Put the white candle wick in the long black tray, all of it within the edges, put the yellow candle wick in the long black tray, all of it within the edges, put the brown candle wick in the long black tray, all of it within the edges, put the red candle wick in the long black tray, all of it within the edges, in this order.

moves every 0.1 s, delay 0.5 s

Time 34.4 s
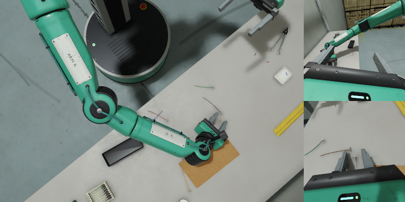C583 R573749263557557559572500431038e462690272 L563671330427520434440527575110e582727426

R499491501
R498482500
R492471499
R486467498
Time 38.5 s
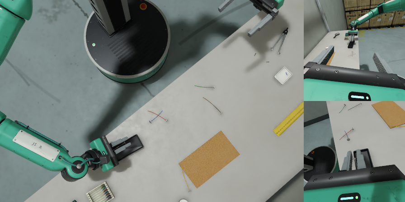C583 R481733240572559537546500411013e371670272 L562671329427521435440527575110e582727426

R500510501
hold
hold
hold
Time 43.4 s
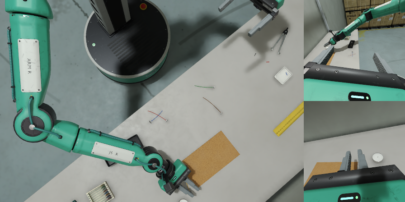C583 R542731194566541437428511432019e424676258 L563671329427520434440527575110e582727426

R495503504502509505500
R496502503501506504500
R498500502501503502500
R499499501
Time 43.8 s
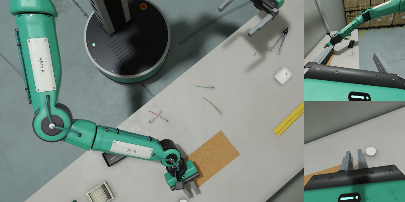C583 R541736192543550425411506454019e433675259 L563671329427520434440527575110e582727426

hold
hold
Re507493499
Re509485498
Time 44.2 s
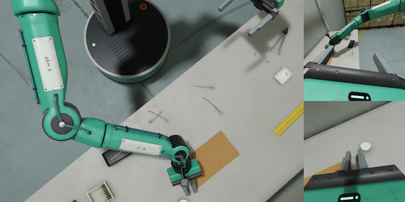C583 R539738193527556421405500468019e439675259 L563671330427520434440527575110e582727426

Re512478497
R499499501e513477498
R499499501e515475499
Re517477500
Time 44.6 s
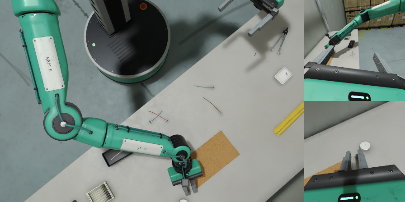C583 R539738193526556422405500468019e440674259 L563671330427520434440527575110e582727426

Re518478501
R499499501e520479502
R498498500e517484502
Re509492502
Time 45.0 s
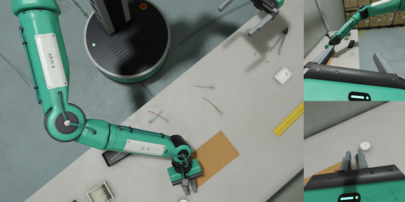C583 R539738193527556421405500468019e444664258 L563671329427520434440527575110e582727426

hold
hold
hold
hold
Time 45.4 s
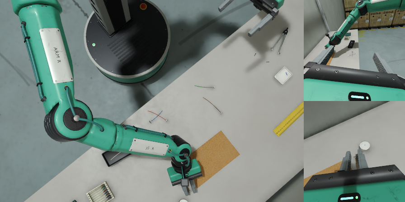C583 R539738193527556421405500468019e450654258 L563671330427520434440527575110e582728426

R500500500500500500514
R500502500
R501504500
R501504499e502509502
R501504499e502510502
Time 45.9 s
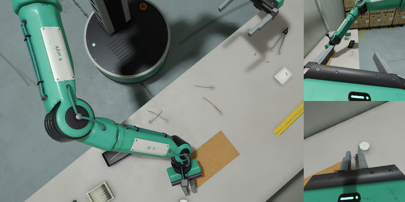C583 R539738193527556422405500468019e450653258 L563671330427520434440527575110e582727426

R500505499e502510502
R501504499500499500500e503511501
R500505499
R500504499
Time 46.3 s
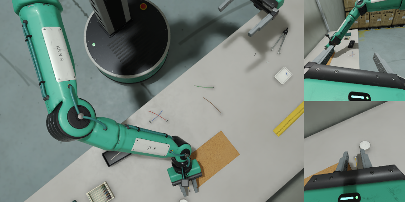C583 R539740192527556422405500468033e451654259 L563671330427520434440527575110e582727426

R501503499
R501503499e504511502
R501504499500499500500e501512502
R500505499e502511502
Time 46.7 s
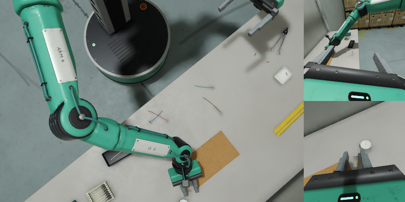C583 R540742191527556422406500467033e451658259 L563671330427520434440527575110e582728426

R500504499e504510502
R500505499e504509503
R501504499499499500500e503508503
R501503499e502508503
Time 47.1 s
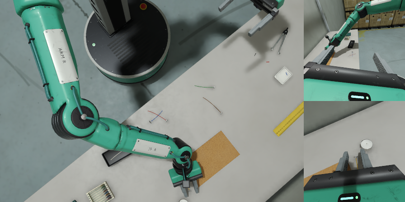C583 R540744191527556422406500467033e452661259 L563671330427520434440527575110e582728426

R500504500
R499504500
R499503501
R499502501
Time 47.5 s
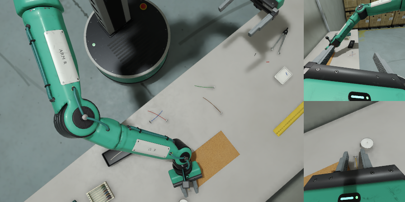C583 R541747190528556422406500466033e452665260 L563671330427520434440527575110e582727426

R499503501
R499504500
R499499501
hold
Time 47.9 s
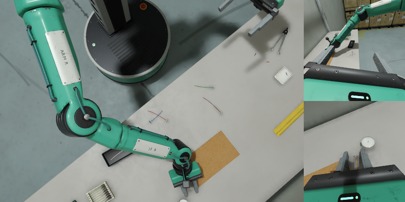C583 R541749189528556422406500466033e452666260 L563671330427520434440527575110e582727426

hold
R499499500
hold
hold
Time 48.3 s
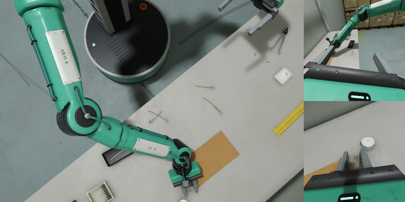C583 R541749190529555422406500466033e452667261 L563671330427520434440527575110e582727426

R499498500
R499496500500500500478
hold
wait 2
R500497501
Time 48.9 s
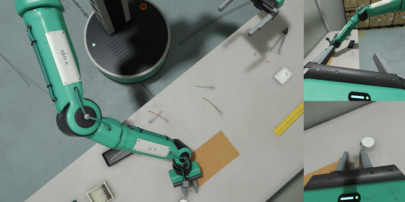C583 R541749190528556422406500466033e452667261 L563671330427520434440527575110e582727426

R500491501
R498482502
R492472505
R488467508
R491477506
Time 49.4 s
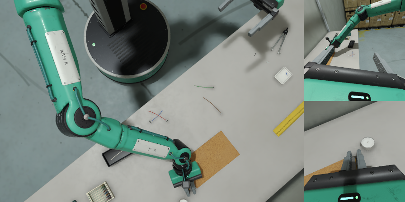C583 R541748189528556422406500466014e452666260 L563671330427520434440527575110e582727426

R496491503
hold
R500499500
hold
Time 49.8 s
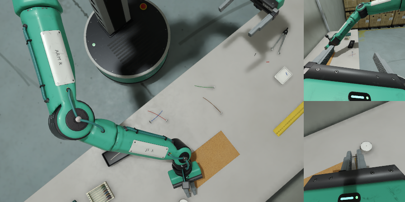C583 R539738191528556422406500465015e446659258 L563671330427520435440527575110e582727426

hold
R487493506500507500500
R475488511500514500500
R467487515501518500500e491490498
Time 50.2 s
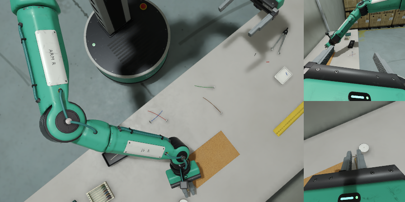C583 R538736191528556422406500465014e445658257 L563671329427520434440527575110e582727426

R465491516501519500500e495494498
R465495515500520500500e497497499
R465497515500521501500
R467497515501521501500
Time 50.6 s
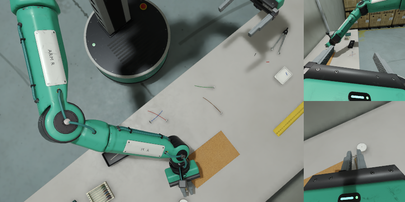C583 R533734193521556420403500474014e442656257 L563671329427520435440527575110e582727426

R467499515501521500500
R467499515500520500500
R467499515500520500500
R468499515501521500500
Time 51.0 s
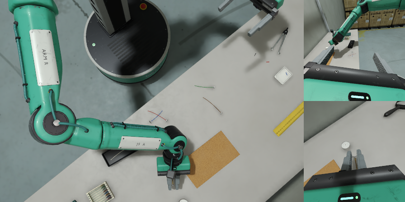C583 R521732199502556417400501498014e440654256 L563671330427520434440527575110e582728426

R468500514501521500500
R468500515500520500500
R467500515500520500500e497504500
R466499516500521500500
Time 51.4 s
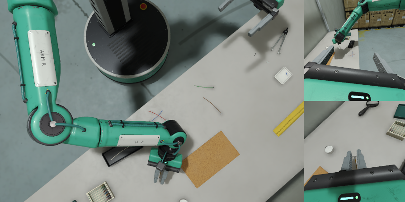C583 R507731205478557421404500527014e438655256 L563671330427520435440527575110e582728426

R466499516501521500500
R466502517501520500500
R466504516500519500500
R469506515500517500500
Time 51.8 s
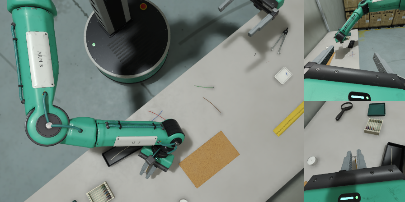C583 R492732212454558433418501557014e434657255 L563671329427520435440527575110e582727426

R475508512500514500500e495502500
R485506507500508500500e500499500
Re502499500
hold
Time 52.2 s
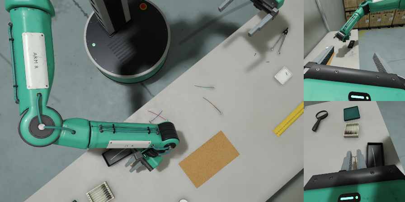C583 R478733218437559450438500578014e429660255 L563671330427520434440527575110e582727426

hold
hold
hold
R483502504
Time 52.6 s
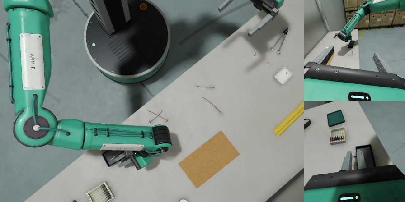C583 R471735221431559458449500586014e427660255 L563671329427520434440527575110e582727427

R468507506
R465517506
R475524505
R487524503
R497519502
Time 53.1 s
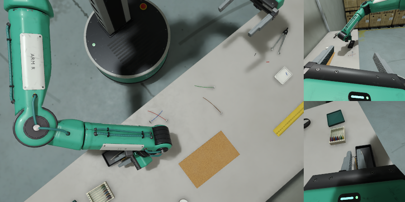C583 R471735221431559458448500586014e424660255 L563671329427520435440527575110e582727426

R500510501
hold
hold
hold
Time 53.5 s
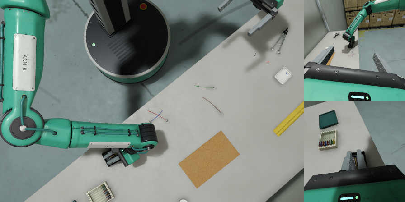C583 R458743223431559458448500586014e417663256 L562671330427521434440527575110e582727426

R500499501500500500510
R500499501500500500505
hold
hold
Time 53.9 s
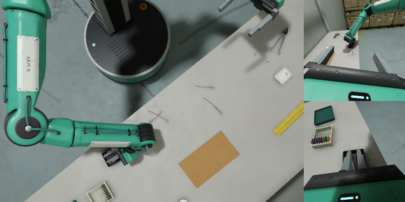C583 R458747223431559458448500586014e418665256 L563671329427520435440527575110e582727426

hold
hold
R501480501500499500500e500488498
R504462503500496500500
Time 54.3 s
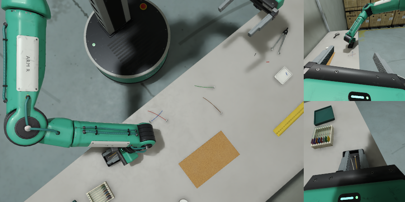C583 R458747223431559458448500586019e418665256 L563671329427520434440527575110e582727426

R517458508500490500500
R531467513500485500519
R542479517500482501500
R546491518499481501500
R547497518499481500500e533498500
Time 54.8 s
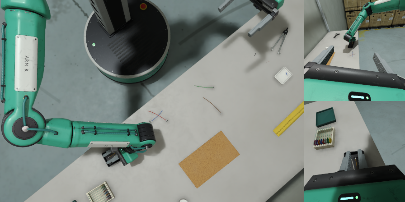C583 R459742223432559457447500585019e417663256 L563671329427520435440527575110e582727426

R545499518500481500500e532497501
R543499518500480500500e528496501
R543500518500480500500
R543499517500481500500
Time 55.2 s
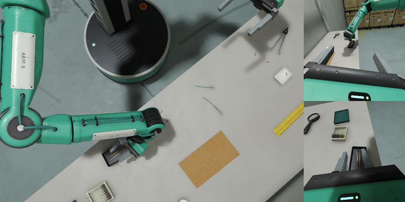C583 R475731230445559441427500568038e422656255 L563671330427520434440527575110e582727426

R542498517500481500500
R541499517500480500500
R541500517500480499500
R541500517500481499500e523497505
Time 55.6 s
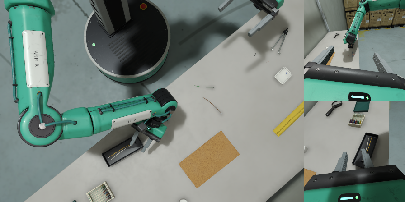C583 R492731236461558429412500548038e432655255 L563671330427520435440527575110e582727427

R541500517500481500500e522496505
R541499517500480500500e523494506
R541499517500480500500e520498506
R542498517500481499500e519498506
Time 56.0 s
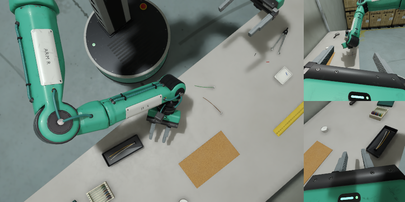C583 R512730244486558420402500518038e444654257 L563671330427520434440527575110e582727426

R542499518500481499500e518499506
R542500518500480500500e519499507
R544499518500480500500e518498507
R544501519500480499500e519500508
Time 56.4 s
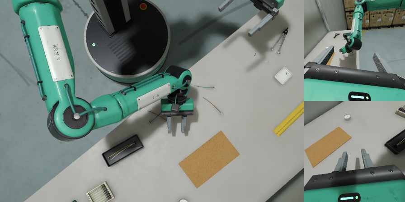C583 R530730251508558419401500489038e453652259 L563671330427520435440527575110e582727426

R545506520500480499500e520503509
R543516519500481500500
R539525517500482500500
R528530513501485499500
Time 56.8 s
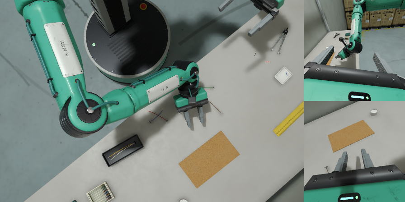C583 R549730259531558424407500462038e461651262 L563671330427520434440527575110e582727427

R517529508501490499500
R507519504
hold
hold
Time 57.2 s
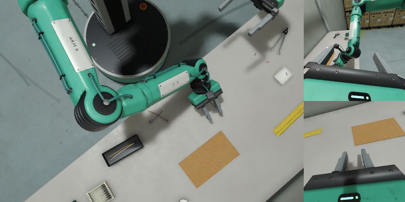C583 R568737267550557435421499438038e470655266 L563671330427520434440527575110e582727427

hold
R498499499500499500500
hold
R500500499500501500500
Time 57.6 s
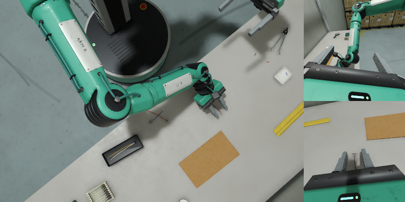C583 R573745269556557440427500432038e473660268 L563671330427520434440527575110e582727427

R502502499
R503503498500502500500
R503503498
R503502498500502499500
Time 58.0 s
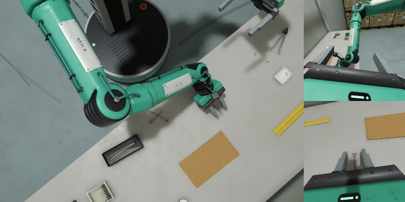C583 R572745269556557441428500431038e472660268 L563671330427520434440527575110e582727427

R503502498
R503503498500502500500
R502503498
R500503499
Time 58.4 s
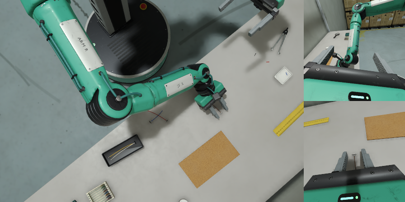C583 R574746268555558439426500433038e474662269 L563671330427520434440527575110e582727427

R499503500
R499503500
R499502500
R499503500
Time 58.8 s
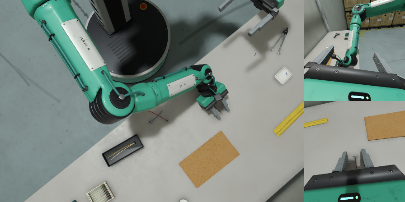C583 R575748267554557438424500435038e475663270 L563671330427520434440527575110e582727427

R499499500
hold
hold
hold
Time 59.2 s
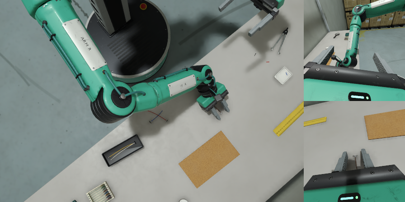C583 R576749267554557438424500435038e475664271 L563671330427520434440527575110e582727427

hold
hold
hold
R499498500
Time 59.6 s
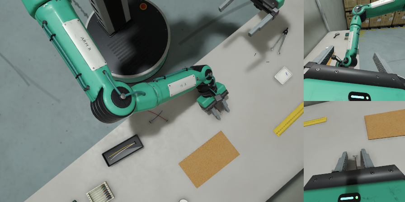C583 R576749267554557438424500435038e475664271 L563671330427520434440527575110e582727427

R499496500500500500473
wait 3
R499498501
R499491501500500500497
R497482500
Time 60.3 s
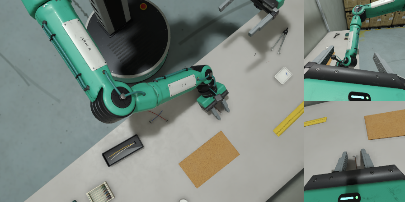C583 R576749266554557438424500435020e475664271 L563671330427520434440527575110e582727427

R491472498
R486468496
R490477497
R496491499
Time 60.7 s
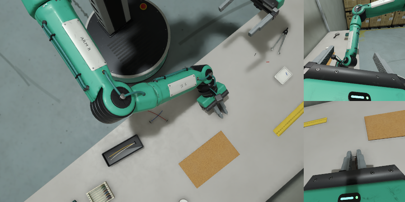C583 R576747267554557438424500435014e475663270 L563671330427520434440527575110e582727427

hold
hold
hold
hold
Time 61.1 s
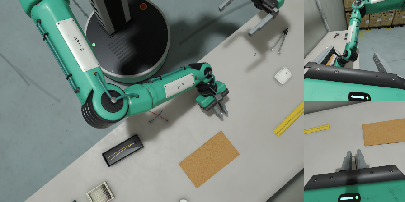C583 R572737265554557438424500435014e471657267 L563671330427520434440527575110e582727427

R498499500
R497499499
hold
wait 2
R487494496500506500500
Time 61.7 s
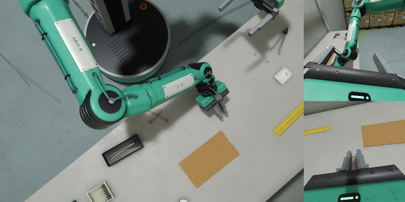C583 R572736265553558438424500435014e470655267 L563671330427520434440527575110e582727427

R474489491500513500500
R465488487500517500500e491493495
R463491486499519500500
R463494486499519500500
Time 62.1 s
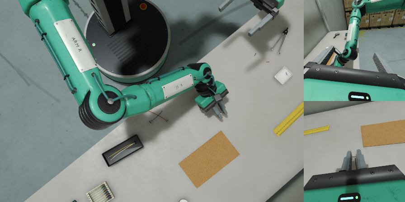C583 R572736265553558438424500435014e470655266 L563671330427520434440527575110e582727427

R463497487500519500500
R464498487500519500500
R465498487500520501500
R466499488500520501500
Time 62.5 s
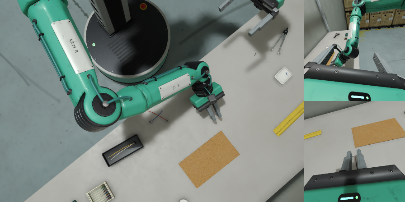C583 R563733262544558431415501447014e467653265 L563671330427520434440527575110e582727427

R466499488500519500500
R467499488500519500500
R467499488500519500500e494503498
R467499489500519500500
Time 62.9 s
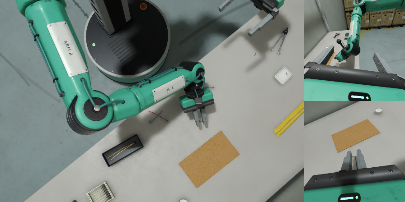C583 R546732255521558421403501475014e461655262 L563671330427520434440527575110e582727427

R468498489500519500500
R467499489500519500500
R467499489500519500500
R467500489500519501500
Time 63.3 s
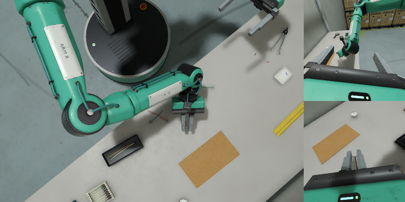C583 R532732250497558419400500503014e457657261 L563671330427520434440527575110e582727427

R467499489500519501500e491504498
R467499489500519500500e492493497
R467498489500519500500e493490497
R467499489500519500500e492488497
